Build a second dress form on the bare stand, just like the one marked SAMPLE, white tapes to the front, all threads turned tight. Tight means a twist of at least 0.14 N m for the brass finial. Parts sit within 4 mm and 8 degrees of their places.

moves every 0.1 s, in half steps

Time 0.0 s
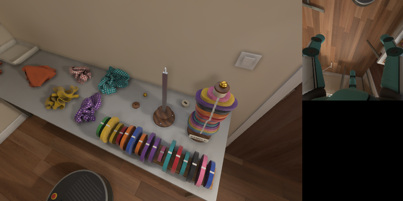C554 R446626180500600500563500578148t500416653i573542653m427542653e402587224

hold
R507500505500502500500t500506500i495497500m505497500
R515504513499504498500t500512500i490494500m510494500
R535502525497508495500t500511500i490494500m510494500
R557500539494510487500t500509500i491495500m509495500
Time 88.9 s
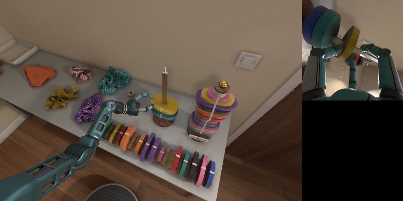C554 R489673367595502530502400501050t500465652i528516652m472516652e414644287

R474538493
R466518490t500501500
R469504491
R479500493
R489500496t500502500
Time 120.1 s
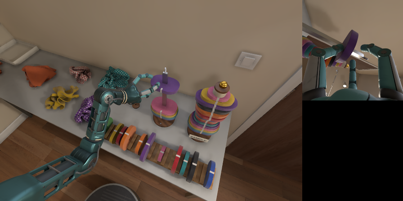C554 R493630365584501554500400501051t500464653i528516652m472516652e421645284

R497598499
R498600501
R498600501
R499600498
R496596497
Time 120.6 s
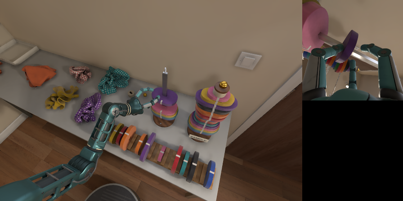C554 R493653365584501554500400501051t500464653i528516652m472516652e417651276

R492580493
R485560492
R477538485
R471518481
R473506482
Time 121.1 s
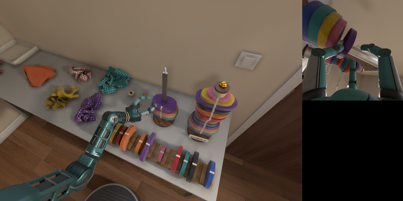C554 R488667362584501554500400501051t500464653i528516652m472516652e413654271

R481500489
R493500495t500502499
R497500499t500503500
R500500500
hold
Rt500502500i498499500m502499500
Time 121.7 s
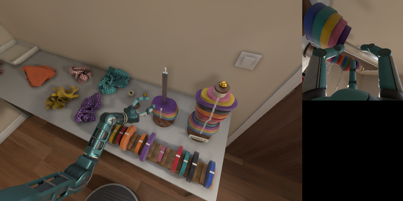C554 R486667361584501554500400501048t500467653i528516652m472516652e412655269

R498498496496500500500t500503499i497498499m503498499
R498498492490496498500t500510497i488493496m511493496
R499498485484492495500t500501500i499499500m501500500
R503498479479488493500t500506498i493496498m507496498
R512496474473484491500t500496501i505503502m496503502
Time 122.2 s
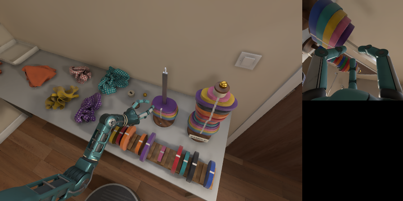C554 R486667357580505559496401514033t500474651i521512650m479512650e412656267

R522494472471482490500t500497501
R532496471470480488500i505503502m495503502
R540498472470478488500
R543500470470478488500
R543500465470478488500
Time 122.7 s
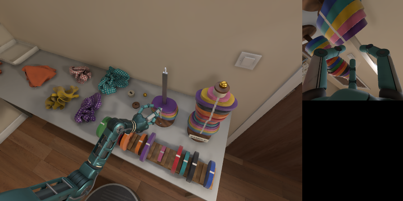C554 R495667350569515571482409538043t500470652i526515652m474515652e415657263

R540502463470478488500
R538502459470478488500
R534504456470478488500
R533504453470478488500
R529506450471478490500
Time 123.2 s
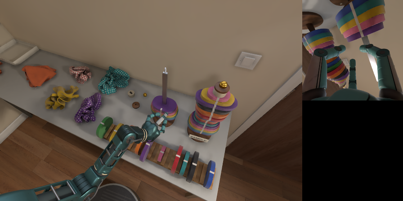C554 R503668340558527577465423554043t500470652i526515652m474515652e420657259

R527506447471478490500
R525506443471478490500
R525506441471478490500
R521508438471476490500
R520508437471476490500
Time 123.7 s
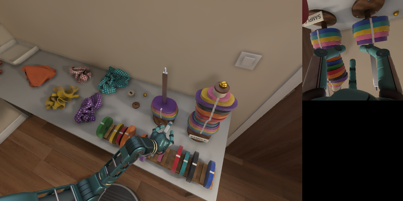C554 R509670326545543578447442562043t500470652i526515652m474515652e424657255

R516508432469476491500
R515506430469478491500
R513508427470478493500
R512508425470478493500
R511506423469476491500
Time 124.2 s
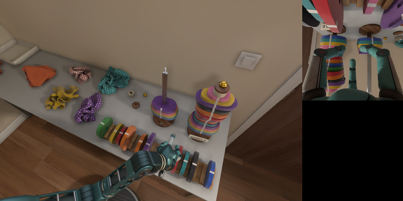C554 R512672305532563571429466562043t500470652i526515652m474515652e426657250

R509508422469476491500
R509512422470478493500
R512518425470478493500
R518530433468478494500
R524540439468478494500
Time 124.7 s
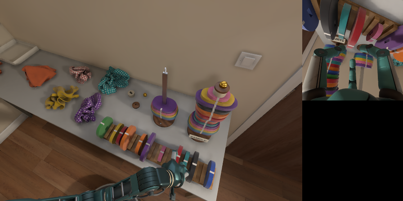C554 R516678286523579557416487552043t500470652i526515652m474515652e429657246

R526544449470480493500
R526544458474484493500
R519534471481488494500
R513522480487492497500
hold
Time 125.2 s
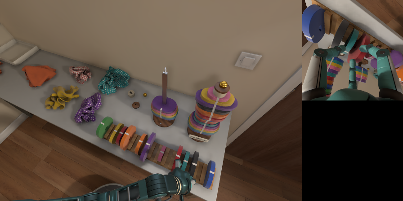C554 R521687277520587545410499543043t500470652i526515652m474515652e431656244

R501502497497500499500
R500500500
hold
hold
R502506504t500501500i498499500m502499500
R501512506t500507498i491495497m508495497
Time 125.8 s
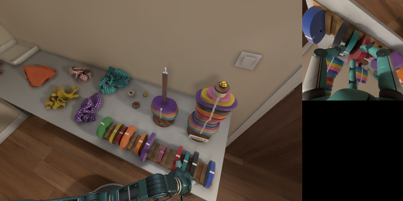C554 R521687277521587545410499543043t500470652i526515652m474515652e431656244

R503518510t500502499i497498499m502499499
R504522512t500507498i491495497m509495497
R504522512t500498502i504502502m497502502
R504522509
R504520509
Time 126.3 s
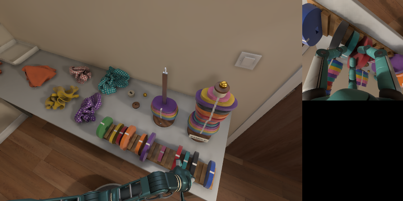C554 R522693280521587545410499543034t500474652i522513652m478513652e431656245

R504520509t500498500
R502518508
R500518509
R499514507
R498510505
